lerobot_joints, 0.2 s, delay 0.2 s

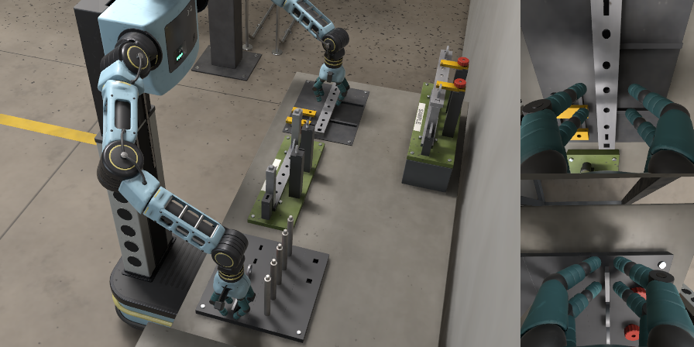R joints 40 67 -64 67 -99 64 -2, 436 -515 28, 0 1 -100, -100 0 0, 14, tips 19 -15 131, 19 15 131, -19 15 131, -19 -15 131. L joints 55 62 -80 83 -104 67 22, 467 385 51, 0 0 -100, 100 -1 0, 50, tips 18 33 131, 19 -33 131, -19 -33 131, -19 33 131. Torso joints 808. Base. Camera 779 -1359 1319, -23 70 -68, 95 31 0
{"right_j1.pos": 40.3, "right_j2.pos": 66.8, "right_j3.pos": -64.4, "right_j4.pos": 66.8, "right_j5.pos": -98.5, "right_j6.pos": 63.5, "right_j7.pos": -2.3, "right_grip.pos": 13, "right_thumb_x.pos": 18.8, "right_thumb_y.pos": -15.1, "right_thumb_z.pos": 131.1, "right_index_x.pos": 18.6, "right_index_y.pos": 15.2, "right_index_z.pos": 131.0, "right_middle_x.pos": -18.6, "right_middle_y.pos": 15.2, "right_middle_z.pos": 131.1, "right_ring_x.pos": -18.6, "right_ring_y.pos": -15.4, "right_ring_z.pos": 131.2, "left_j1.pos": 55.2, "left_j2.pos": 62.2, "left_j3.pos": -80.4, "left_j4.pos": 83.0, "left_j5.pos": -103.8, "left_j6.pos": 66.8, "left_j7.pos": 21.8, "left_grip.pos": 44, "left_thumb_x.pos": 18.1, "left_thumb_y.pos": 33.1, "left_thumb_z.pos": 130.9, "left_index_x.pos": 18.6, "left_index_y.pos": -32.7, "left_index_z.pos": 130.7, "left_middle_x.pos": -18.6, "left_middle_y.pos": -32.6, "left_middle_z.pos": 131.2, "left_ring_x.pos": -18.6, "left_ring_y.pos": 32.7, "left_ring_z.pos": 131.1, "t1.pos": 808.4, "forward.pos": 0.0, "left.pos": 0.0, "turn_left.pos": 0.0}

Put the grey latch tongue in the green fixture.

{"right_j1.pos": 39.8, "right_j2.pos": 65.8, "right_j3.pos": -64.6, "right_j4.pos": 65.6, "right_j5.pos": -98.8, "right_j6.pos": 62.5, "right_j7.pos": -2.6, "right_grip.pos": 0, "right_thumb_x.pos": 18.8, "right_thumb_y.pos": -6.2, "right_thumb_z.pos": 131.1, "right_index_x.pos": 18.6, "right_index_y.pos": 6.6, "right_index_z.pos": 131.0, "right_middle_x.pos": -18.6, "right_middle_y.pos": 6.6, "right_middle_z.pos": 131.1, "right_ring_x.pos": -18.6, "right_ring_y.pos": -6.8, "right_ring_z.pos": 131.2, "left_j1.pos": 55.1, "left_j2.pos": 62.2, "left_j3.pos": -80.4, "left_j4.pos": 83.0, "left_j5.pos": -103.8, "left_j6.pos": 66.8, "left_j7.pos": 21.8, "left_grip.pos": 45, "left_thumb_x.pos": 18.1, "left_thumb_y.pos": 33.3, "left_thumb_z.pos": 130.9, "left_index_x.pos": 18.6, "left_index_y.pos": -33.1, "left_index_z.pos": 130.8, "left_middle_x.pos": -18.6, "left_middle_y.pos": -33.4, "left_middle_z.pos": 131.2, "left_ring_x.pos": -18.6, "left_ring_y.pos": 33.5, "left_ring_z.pos": 131.0, "t1.pos": 808.4, "forward.pos": -0.1, "left.pos": 0.2, "turn_left.pos": 0.0}
